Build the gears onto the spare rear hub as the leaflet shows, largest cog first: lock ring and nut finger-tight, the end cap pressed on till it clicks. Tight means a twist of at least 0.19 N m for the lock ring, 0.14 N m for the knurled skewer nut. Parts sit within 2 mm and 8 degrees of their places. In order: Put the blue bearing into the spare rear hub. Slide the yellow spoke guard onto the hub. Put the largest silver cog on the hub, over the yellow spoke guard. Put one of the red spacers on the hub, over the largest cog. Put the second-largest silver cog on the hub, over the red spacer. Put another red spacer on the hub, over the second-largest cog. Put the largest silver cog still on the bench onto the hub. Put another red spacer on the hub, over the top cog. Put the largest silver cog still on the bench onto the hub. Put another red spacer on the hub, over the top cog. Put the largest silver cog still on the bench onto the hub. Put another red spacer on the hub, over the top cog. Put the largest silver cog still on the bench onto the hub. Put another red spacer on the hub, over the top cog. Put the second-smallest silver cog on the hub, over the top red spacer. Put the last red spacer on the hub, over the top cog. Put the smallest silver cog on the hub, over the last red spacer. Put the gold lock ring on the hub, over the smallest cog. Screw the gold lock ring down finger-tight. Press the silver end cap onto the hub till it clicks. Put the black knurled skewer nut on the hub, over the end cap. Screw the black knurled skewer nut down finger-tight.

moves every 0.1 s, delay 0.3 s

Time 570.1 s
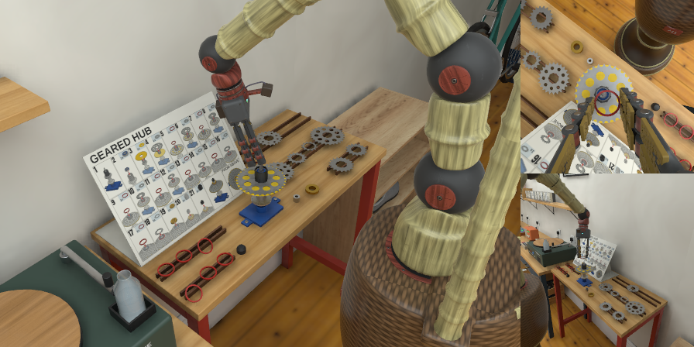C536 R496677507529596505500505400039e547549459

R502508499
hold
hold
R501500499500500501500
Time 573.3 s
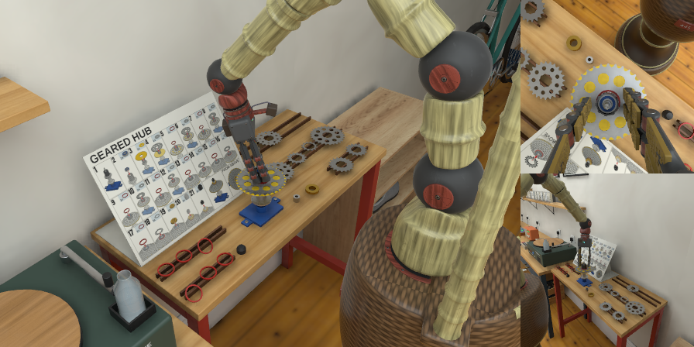C536 R498691509528596503500503400050e543554464

R519497530499498502540
R524509538499497503540
R528515542499497503540
R528515544500497504540
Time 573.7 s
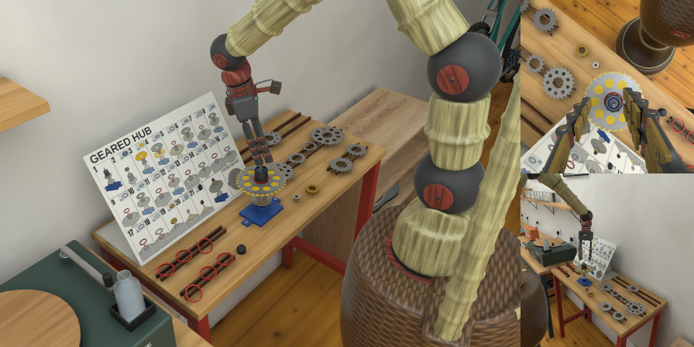C536 R500679513526596502501502400050e550549462

R528515543500497504540
R528516542500497503540
R527516542500497503540
R526516543500497504500
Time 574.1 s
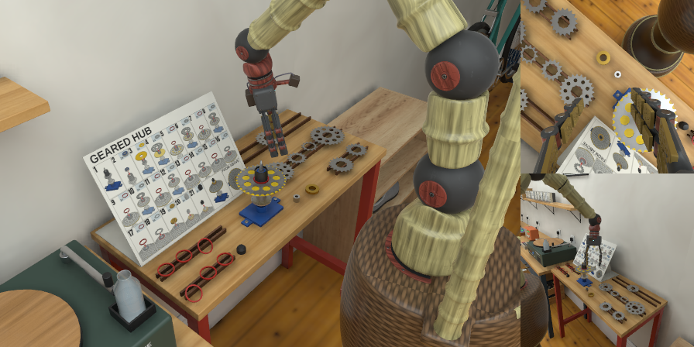C536 R511684531521598501505500400078e553551471

R527516543501497504500
R528516542501497503500
R527515541501497503500
R527516542501497504500
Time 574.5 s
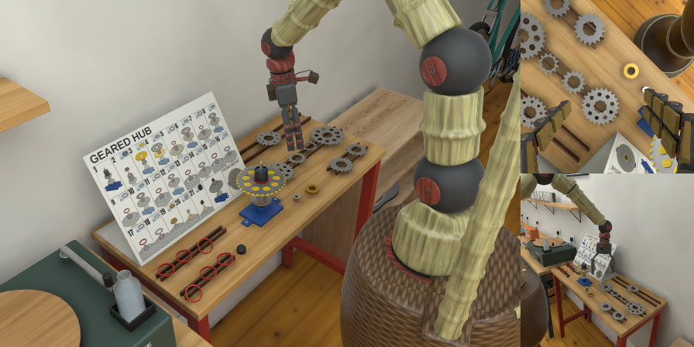C536 R522691550516599500509499400113e556556482

R527516542501497504500
R527515542501497504500
R526515542501497504500
R527515542501497503500
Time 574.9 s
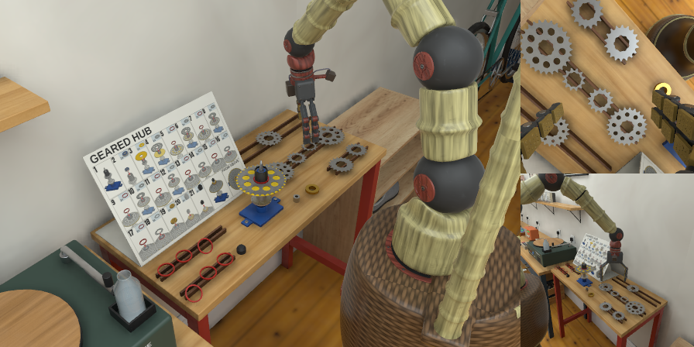C536 R534699568510599500514499401127e560563495

R527516542501497503500
R525517540501497504500
R521521532501498503500
R515524523501498502500
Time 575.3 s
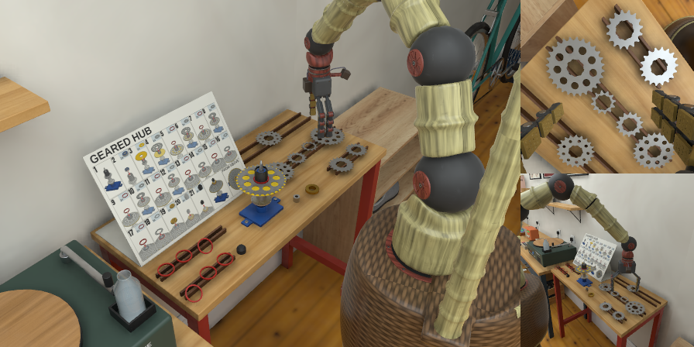C536 R546706587505600500518499402127e565572508

R508521512
R503514504
R500506499
hold
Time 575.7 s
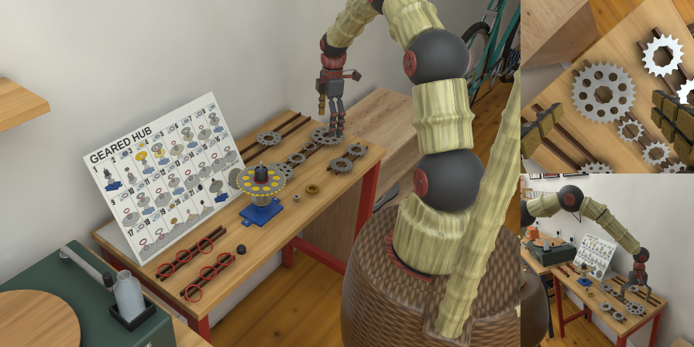C536 R555716601501600499522499402127e570583520

hold
hold
hold
hold
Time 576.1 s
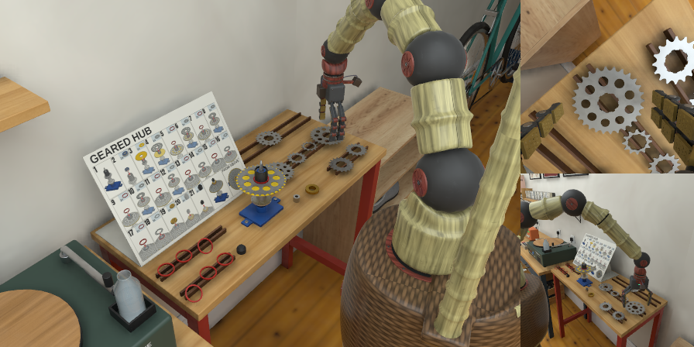C536 R555720603500600500522500403127e571585522

hold
R500498498
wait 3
R500503499
R499508499
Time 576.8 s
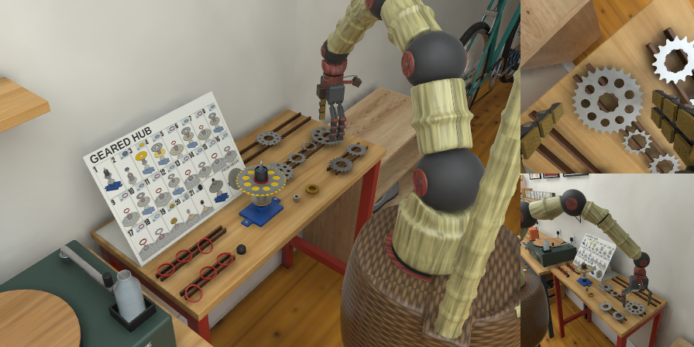C536 R555720602500600500522500403127e570585521

R499511499500501500500
R499509499
hold
R500499498
R500497498501500501475
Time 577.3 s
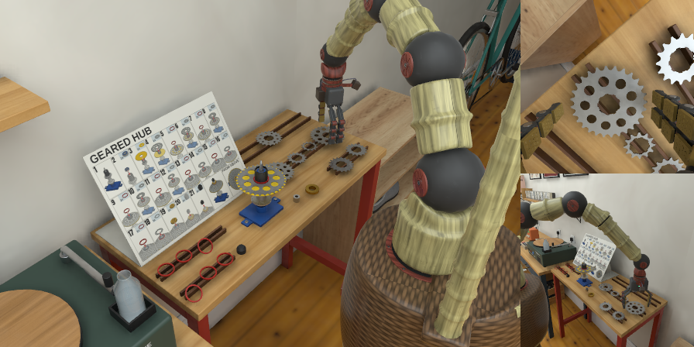C536 R555723603501600500522500402127e570588523

hold
R501498499500500500500
hold
hold
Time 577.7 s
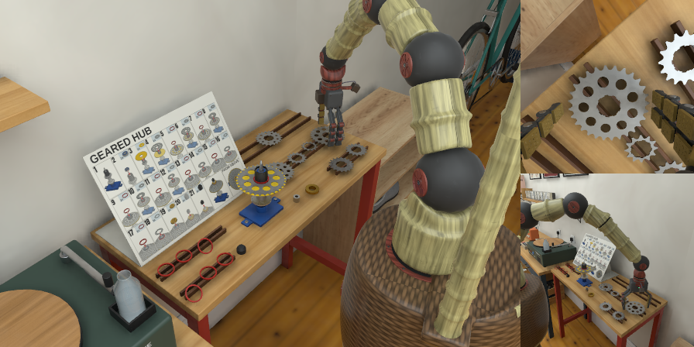C536 R554725603500600500521500402127e570588523

hold
hold
hold
hold
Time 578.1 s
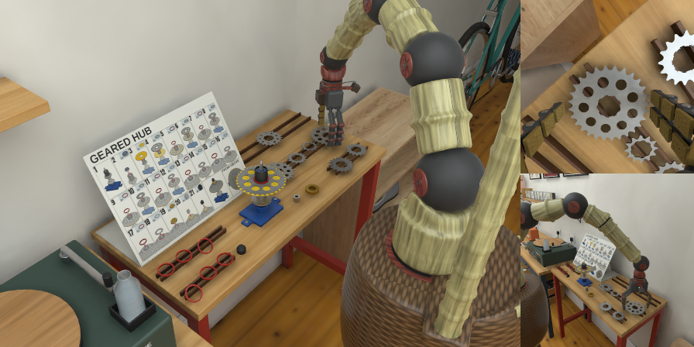C536 R554725603500600500521500402121e570588523

hold
R500497499
R500490499
R499480497
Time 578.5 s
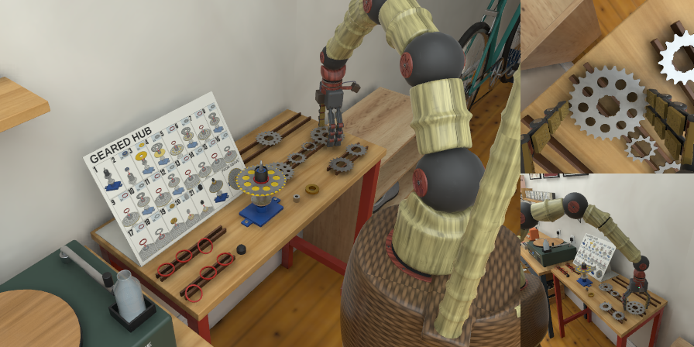C536 R554725603500600500521500402114e570588523

R495470490
R490465480500501500500
R482467468500502500500
R477474460500503500500
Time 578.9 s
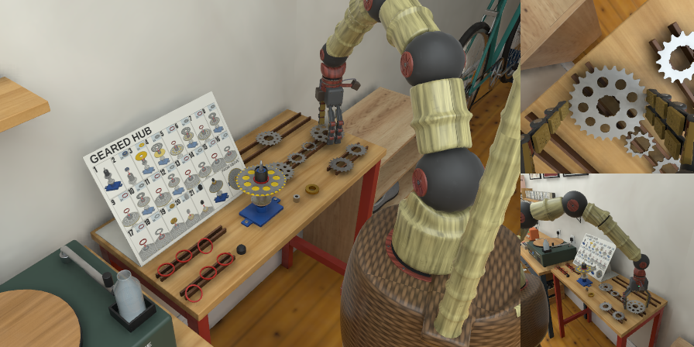C536 R554721602500600501521501402114e570586522

R475478456500503500500
R475478457500503500500
R475478456500503500500
R475477456500503501500
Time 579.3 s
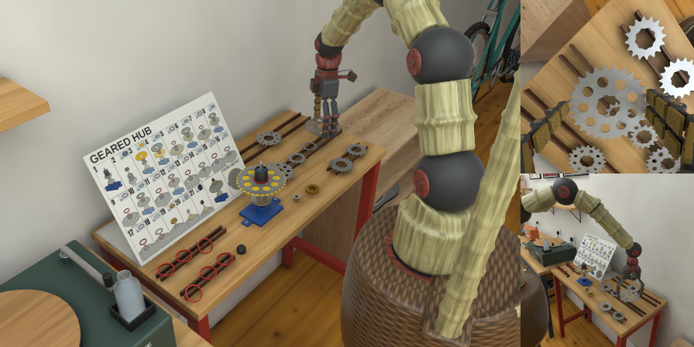C536 R547709590500600502519502402114e568573510

R474477456500503501500
R474478456500503500500
R475478456500503500500
R475477456500503500500
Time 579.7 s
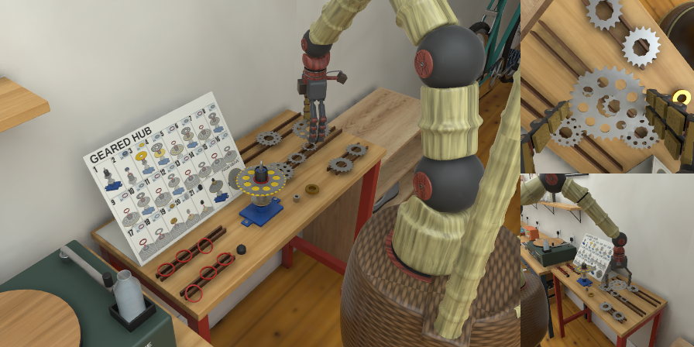C536 R536700572500600504514504401114e564562495

R474477456500503501500
R474478456500503501500
R474478456500503500500
R474479456500503500500
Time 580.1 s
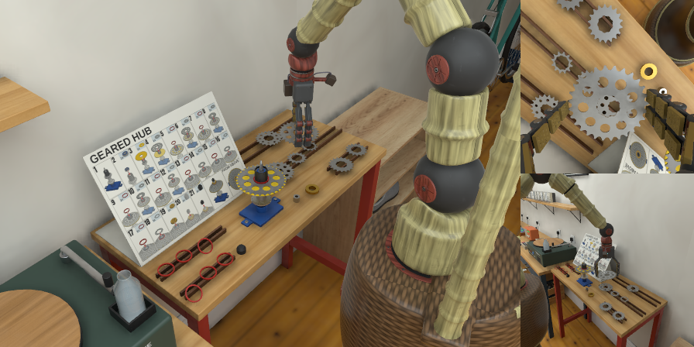C536 R525691553500600505509505401114e563553480

R474481455
R474483455499503501500
R474486457500503501500
R476491460500503500500
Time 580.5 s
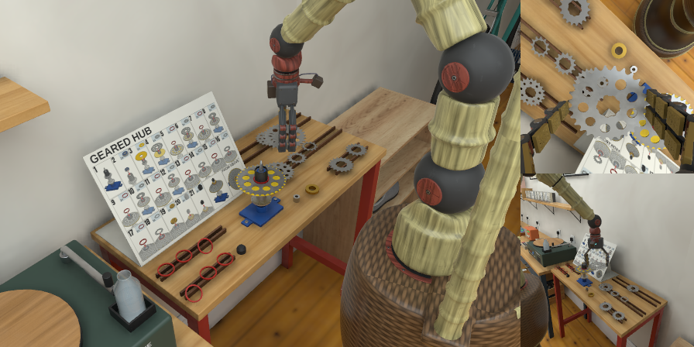C536 R514683534501600507504507400114e563547466

R481501468
R487510477499501501500
R493519488
R498524496
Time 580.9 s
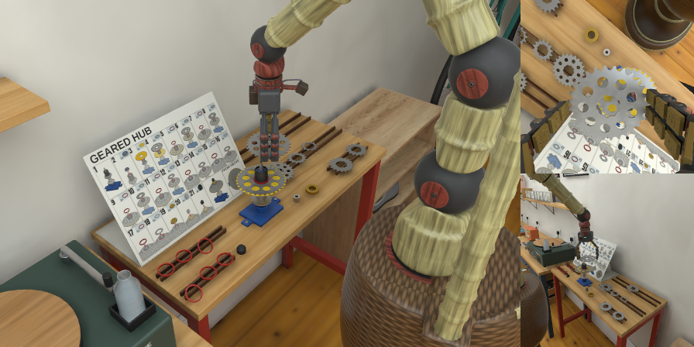C536 R503678516501600508500508400114e563544456

R501522500
R501515501
R501507500
hold
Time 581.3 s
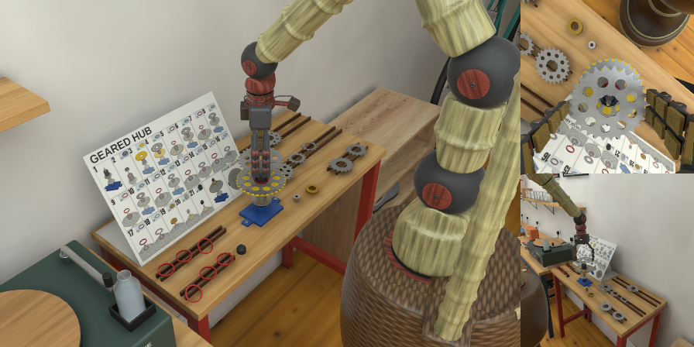C536 R499686509501600507499507400114e559546457

R501498499
hold
hold
hold
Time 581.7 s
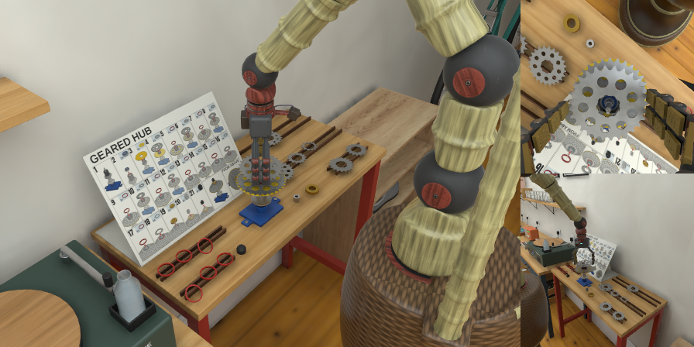C536 R499690510500600507499507400114e557548458

hold
R502498500
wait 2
R501499500
hold
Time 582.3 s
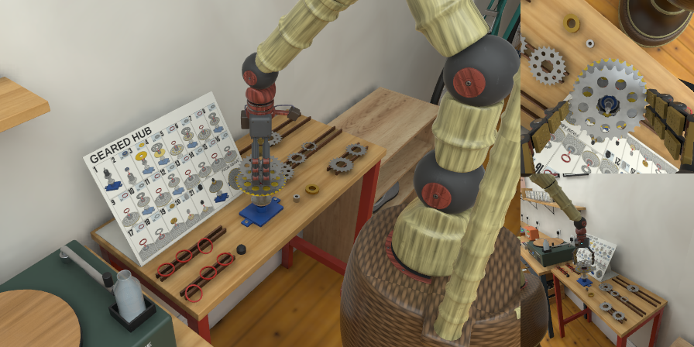C536 R499690510500600507499507400114e557548458

hold
R501501498
R501503498
R501503499
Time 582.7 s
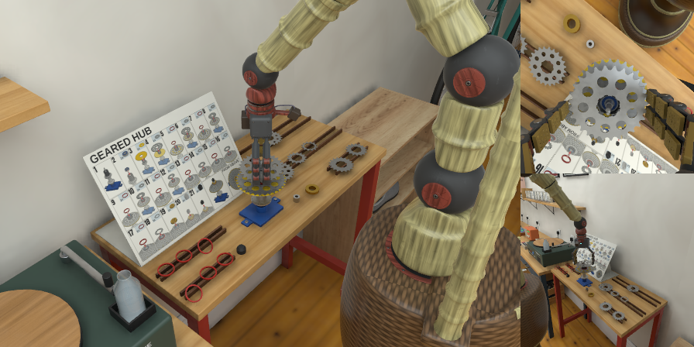C536 R499690510500600507499507400114e557548458

hold
R502500502
R501500503
R500499502
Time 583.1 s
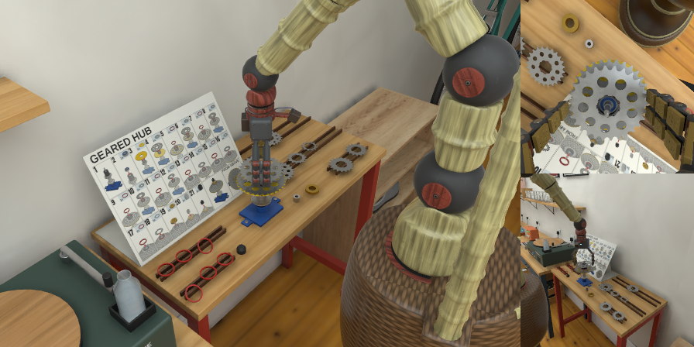C536 R499692509500600507499507400114e557548459

R500499501499500500500
R500499501496500500500
R501499501496500500500
hold
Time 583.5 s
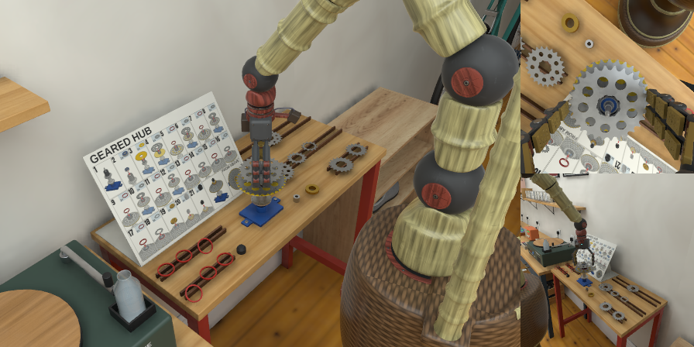C536 R499692510500600507499507400114e556549459

hold
R501503500500500500500
R501508500499500500500
R501511500498500500500
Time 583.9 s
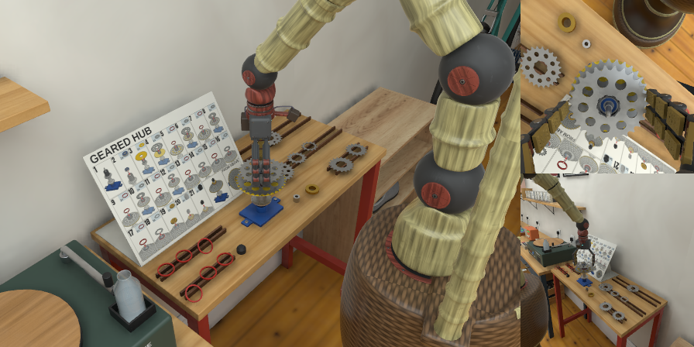C536 R499693510501600502499502400114e555549461

R501511500498500501500
R501508500
R501504500500500500514
R501501500500500500511
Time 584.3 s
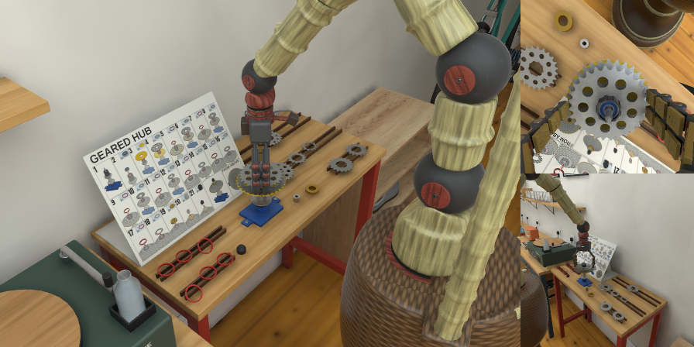C536 R499697510501600500499500400114e553551463

hold
hold
hold
hold
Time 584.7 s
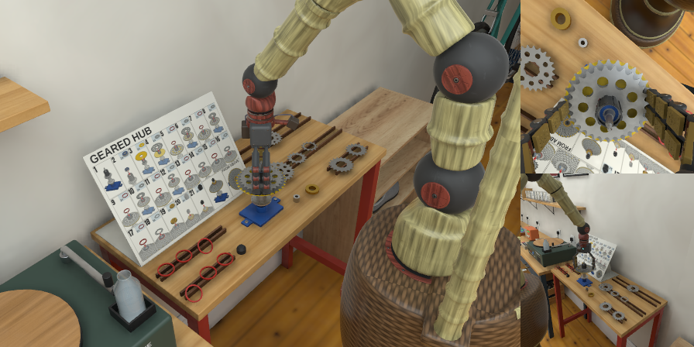C536 R499699510500600500499500400114e552552465

hold
hold
R501497499
R501489499
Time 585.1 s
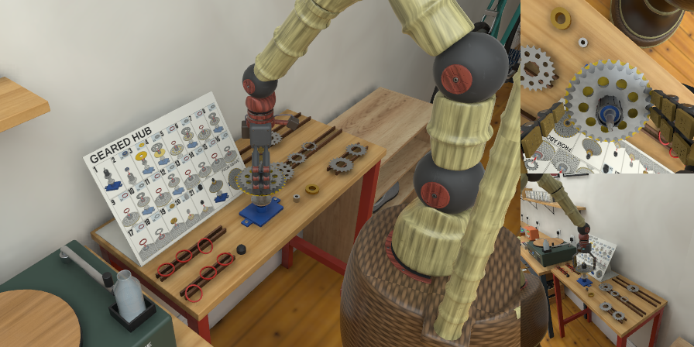C536 R499699510500600499499499400125e552552465

R501479500
R501464500
R501455499
R499456496500501500500
